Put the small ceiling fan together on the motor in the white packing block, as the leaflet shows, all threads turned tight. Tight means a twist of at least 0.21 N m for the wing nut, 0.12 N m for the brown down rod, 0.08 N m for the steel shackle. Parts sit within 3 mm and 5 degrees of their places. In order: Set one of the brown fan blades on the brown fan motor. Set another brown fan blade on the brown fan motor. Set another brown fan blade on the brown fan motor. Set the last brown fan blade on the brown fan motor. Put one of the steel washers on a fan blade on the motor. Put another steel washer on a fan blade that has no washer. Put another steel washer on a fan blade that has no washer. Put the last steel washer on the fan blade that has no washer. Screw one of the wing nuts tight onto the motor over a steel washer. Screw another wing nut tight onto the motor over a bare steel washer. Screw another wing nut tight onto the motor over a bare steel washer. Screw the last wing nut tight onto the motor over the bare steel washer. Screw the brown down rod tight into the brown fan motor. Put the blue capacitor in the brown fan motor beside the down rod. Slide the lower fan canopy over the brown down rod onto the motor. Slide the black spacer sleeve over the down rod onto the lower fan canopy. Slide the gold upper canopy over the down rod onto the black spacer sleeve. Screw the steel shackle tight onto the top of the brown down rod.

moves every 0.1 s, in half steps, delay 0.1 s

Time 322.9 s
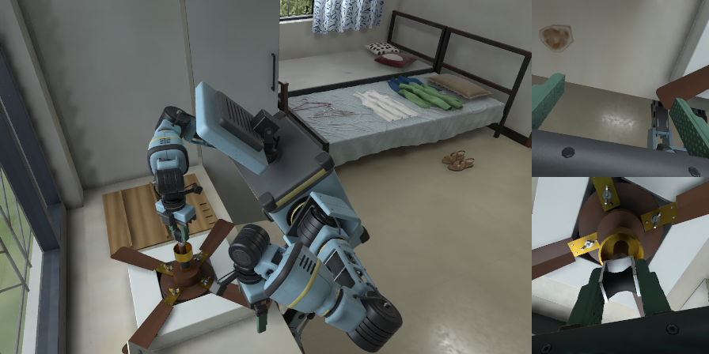C535 R431708461501600500579499439031e420650537 L488699390499600501461499592110e553681369

R502500500499618504500e525464498
R502500500501618504500
R502500500501600504500e525470496
R502500500502554502500
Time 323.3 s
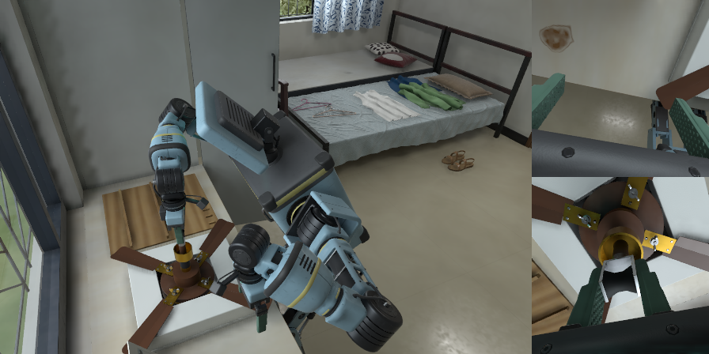C535 R431708461501600499503499400031e424643537 L488699390499600501461499592110e553680369

R502500500502516502515
hold
hold
hold
